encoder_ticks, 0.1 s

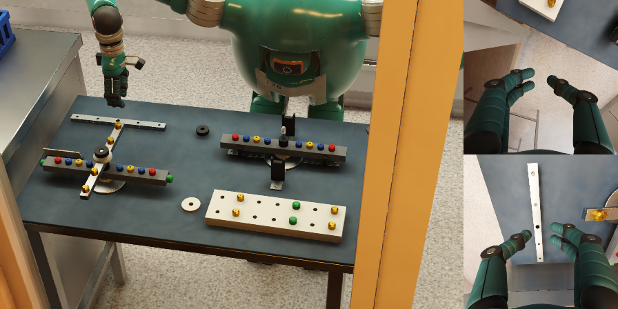R joints 122 128 -87 130 106 -87 29, 334 -427 105, 0 0 -100, 100 -1 0, 29, tips 0 -24 146, 12 23 146, -12 22 147. L joints 134 81 -93 93 -72 89 -121, 555 296 151, 4 -1 -100, -94 -34 -3, 19, tips 0 19 145, 12 -17 147, -12 -17 146. Torso joints 341. Base. Camera 1830 212 1303, -73 -17 -66, -19 98 -4
3436,3500,1055,3529,3253,1053,2384,29,0,-24,146,12,23,146,-12,22,147,3570,2971,993,3104,1226,3062,673,19,0,19,145,12,-17,147,-12,-17,146,341,0,0,2048

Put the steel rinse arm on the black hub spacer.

3405,3534,994,3532,3206,1117,2335,30,0,-24,146,12,23,146,-12,22,147,3570,2971,993,3104,1226,3061,673,19,0,18,145,12,-17,147,-12,-17,146,341,0,0,2048
